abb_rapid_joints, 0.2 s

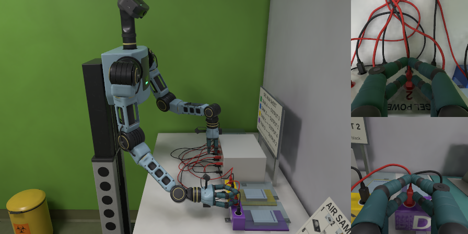R joints -5 -8 34 66 124 -44 -53, 491 -338 98, 100 1 -2, 2 -100 7, 0, tips 18 -2 130, 19 7 131, -19 11 130, -19 -11 130. L joints 20 2 -38 81 13 -95 -53, 433 54 99, 2 1 -100, 0 100 1, 0, tips 18 3 130, 19 -8 131, -19 -11 130, -19 11 130. Torso joints 856. Base. Camera 323 -1250 763, -6 94 -34, 100 5 -2
T_ROB_R: MoveAbsJ [-5.0,-7.8,34.2,65.5,124.1,-44.4,-52.8], vmax, fine, tool0;
T_ROB_R: g_MoveTo 0.0;
T_ROB_R: Set_thumb [18.4,-2.2,130.4];
T_ROB_R: Set_index [18.6,6.8,130.9];
T_ROB_R: Set_middle [-18.6,11.3,130.5];
T_ROB_R: Set_ring [-18.6,-10.6,130.2];
T_ROB_L: MoveAbsJ [20.0,2.5,-37.8,81.5,13.3,-95.5,-53.1], vmax, fine, tool0;
T_ROB_L: g_MoveTo 0.0;
T_ROB_L: Set_thumb [18.4,3.3,130.4];
T_ROB_L: Set_index [18.6,-8.4,131.4];
T_ROB_L: Set_middle [-18.6,-11.4,130.0];
T_ROB_L: Set_ring [-18.6,10.5,130.0];
Set_torso [855.9];
Set_base [0.0,0.0,0.0];

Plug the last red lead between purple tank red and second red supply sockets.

T_ROB_R: MoveAbsJ [-6.7,-8.3,33.3,68.8,123.2,-42.8,-50.7], vmax, fine, tool0;
T_ROB_R: Set_thumb [18.4,29.2,105.0];
T_ROB_R: Set_index [18.6,-37.2,90.0];
T_ROB_R: Set_middle [-18.6,-32.7,93.6];
T_ROB_R: Set_ring [-18.6,31.7,93.5];
T_ROB_L: MoveAbsJ [18.8,3.0,-38.1,83.8,12.8,-96.0,-52.4], vmax, fine, tool0;
T_ROB_L: Set_thumb [18.2,-27.6,106.1];
T_ROB_L: Set_index [18.6,36.0,91.0];
T_ROB_L: Set_middle [-18.6,31.2,93.6];
T_ROB_L: Set_ring [-18.6,-32.1,93.5];
Set_base [0.3,0.0,0.0];
